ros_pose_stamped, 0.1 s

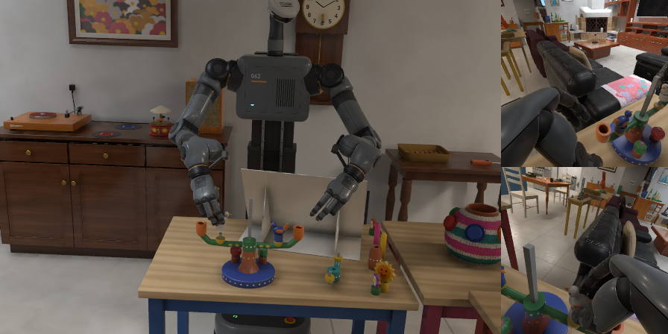R 692 -122 182, -2 39 -92, 100 5 1, 15, tips 17 30 123, 25 63 125, 6 61 125, -14 43 56. L 659 170 215, -10 -55 -83, -99 17 1, 55, tips 17 -11 124, 27 -82 125, 6 -83 124, -13 -40 67. Base. Camera 2115 69 754, -96 -7 -28, -8 100 3
right_pose: {position: {x: 0.6921, y: -0.1222, z: 0.1824}, orientation: {x: -0.674, y: -0.711, z: -0.138, w: 0.142}}
right_gripper: {position: 0.0154}
right_thumb: {thumb_x: 0.0174, thumb_y: 0.0303, thumb_z: 0.1231}
right_index: {index_x: 0.0250, index_y: 0.0633, index_z: 0.1250}
right_middle: {middle_x: 0.0056, middle_y: 0.0611, middle_z: 0.1245}
right_ring: {ring_x: -0.0136, ring_y: 0.0434, ring_z: 0.0562}
left_pose: {position: {x: 0.6586, y: 0.1696, z: 0.2155}, orientation: {x: 0.618, y: -0.728, z: 0.186, w: 0.230}}
left_gripper: {position: 0.0546}
left_thumb: {thumb_x: 0.0169, thumb_y: -0.0113, thumb_z: 0.1240}
left_index: {index_x: 0.0268, index_y: -0.0823, index_z: 0.1250}
left_middle: {middle_x: 0.0056, middle_y: -0.0825, middle_z: 0.1244}
left_ring: {ring_x: -0.0131, ring_y: -0.0403, ring_z: 0.0671}
base: {forward: 0.0000, left: 0.0000, turn_left: 0.000}

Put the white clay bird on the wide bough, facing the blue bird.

right_pose: {position: {x: 0.6915, y: -0.1221, z: 0.1783}, orientation: {x: -0.674, y: -0.711, z: -0.156, w: 0.128}}
right_gripper: {position: 0.0005}
right_thumb: {thumb_x: 0.0206, thumb_y: 0.0515, thumb_z: 0.1164}
right_index: {index_x: 0.0240, index_y: 0.0484, index_z: 0.1200}
right_middle: {middle_x: 0.0056, middle_y: 0.0496, middle_z: 0.1187}
right_ring: {ring_x: -0.0135, ring_y: 0.0435, ring_z: 0.0562}
left_pose: {position: {x: 0.6584, y: 0.1695, z: 0.2157}, orientation: {x: 0.618, y: -0.728, z: 0.186, w: 0.230}}
left_gripper: {position: 0.0545}
left_thumb: {thumb_x: 0.0170, thumb_y: -0.0111, thumb_z: 0.1241}
left_index: {index_x: 0.0269, index_y: -0.0821, index_z: 0.1250}
left_middle: {middle_x: 0.0056, middle_y: -0.0827, middle_z: 0.1245}
left_ring: {ring_x: -0.0131, ring_y: -0.0403, ring_z: 0.0672}
